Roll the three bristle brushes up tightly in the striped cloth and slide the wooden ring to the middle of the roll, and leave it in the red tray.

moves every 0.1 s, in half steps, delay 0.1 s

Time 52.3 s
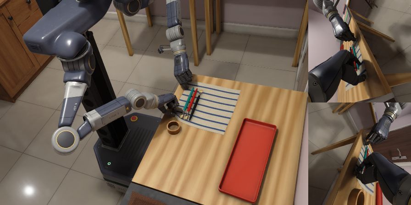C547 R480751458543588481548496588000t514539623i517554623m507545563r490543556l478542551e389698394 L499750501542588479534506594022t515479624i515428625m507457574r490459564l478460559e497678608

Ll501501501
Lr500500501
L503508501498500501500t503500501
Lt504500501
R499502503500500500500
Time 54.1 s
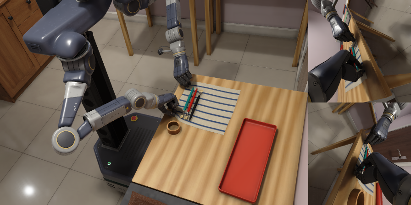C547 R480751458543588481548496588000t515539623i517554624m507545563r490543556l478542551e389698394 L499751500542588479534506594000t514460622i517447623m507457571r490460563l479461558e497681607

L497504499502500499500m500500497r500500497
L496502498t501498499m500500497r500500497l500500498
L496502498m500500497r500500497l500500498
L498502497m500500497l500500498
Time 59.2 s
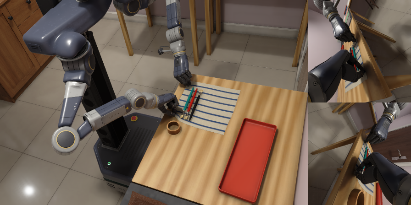C547 R480751458543588481548496588000t515539623i517554623m507545563r490543556l478542551e389698394 L499751500541588477534508594000t513465623i517453624m506456566r490459559l479459553e496681608

Lt502499500i499497501m500500503r500500503l500501503
Lm500500503
Lt502500500i499496501r500500502l501501502
Lm500500502r500501502l501500502
Lm500500502
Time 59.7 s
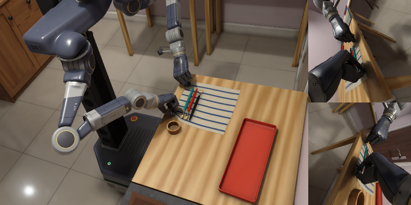C547 R480751458543588481548496588000t515539623i517554623m507545563r490543556l478542551e389698394 L498751499541588477534508594000t513466623i517452624m506456570r490459562l479461556e496682607

Lr500500502l500500501e491520504
Le479540512
Lm500500501e470552516
Lt503500501e466556513
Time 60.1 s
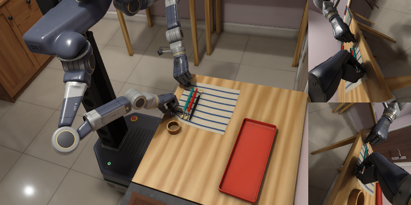C547 R480751458543588481548496588000t515539623i517554623m507545563r490543556l478542551e389698394 L498751499542588477534508594000t512466623i517452624m506456572r490459564l479461558e494686609

Le461560509
Ll500500501e457564507
L500504500i500498501e456562503
L500502500501500502500t503502500i499494501m500500501r500500501e477536498
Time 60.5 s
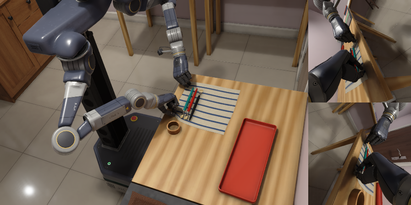C547 R480751458543588481548496588000t515539623i517554624m507545563r490543556l478542551e389698394 L498751499541588477534508594000t512466624i517450625m506456572r490459564l478461558e486698611

L500500500503500505500t503507500i499486501e499508496
L500496500503500505500t502510500i498482500m500500502l501500501
L501494502505500504500t502510501i499486500r500500501
L501492502505500504500t501508501
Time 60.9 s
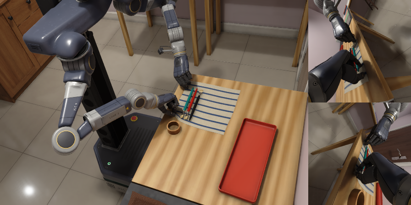C547 R480751458543588481548496588000t515539623i517554624m507545563r490543556l478542551e389698394 L498750499539590479534507594013t514473624i515434625m506456574r490459565l479461559e484702610

L501492502503500505500t501503500
L501494502504500507500
L501496502506500508500t500499500
L501496502507500510500
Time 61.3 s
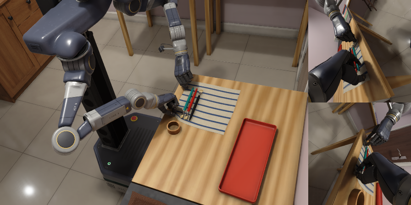C547 R480751458543588481548496588000t515539623i517554623m507545563r490543556l478542551e389698394 L499749499535592483533505594020t515477624i515430625m506456575r490459566l479461560e487699609

L501496502506500513500
L502498503507500514500
L504498502507500514500
L504498502507500514500
